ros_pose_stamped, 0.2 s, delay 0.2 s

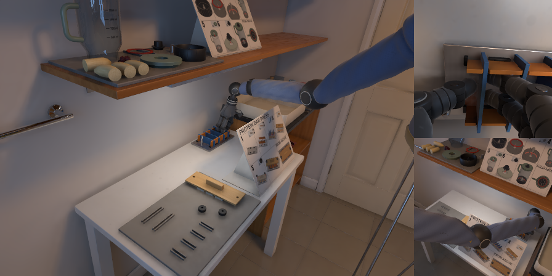R 759 -870 45, 17 2 -99, 31 95 7, 8, tips 0 -20 175, 15 11 179, -15 11 178. Base. Camera 443 531 732, 25 -85 -46, -95 -31 6
pose: {position: {x: 0.7591, y: -0.8696, z: 0.0447}, orientation: {x: 0.160, y: 0.984, z: 0.022, w: 0.081}}
gripper: {position: 0.0085}
thumb: {thumb_x: 0.0000, thumb_y: -0.0202, thumb_z: 0.1750}
index: {index_x: 0.0152, index_y: 0.0110, index_z: 0.1786}
middle: {middle_x: -0.0152, middle_y: 0.0107, middle_z: 0.1780}
base: {forward: 0.0000, left: 0.0000, turn_left: 0.000}

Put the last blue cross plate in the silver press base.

pose: {position: {x: 0.7601, y: -0.8702, z: 0.0563}, orientation: {x: 0.160, y: 0.984, z: 0.022, w: 0.081}}
gripper: {position: 0.0077}
thumb: {thumb_x: 0.0000, thumb_y: -0.0205, thumb_z: 0.1752}
index: {index_x: 0.0152, index_y: 0.0107, index_z: 0.1783}
middle: {middle_x: -0.0152, middle_y: 0.0108, middle_z: 0.1776}
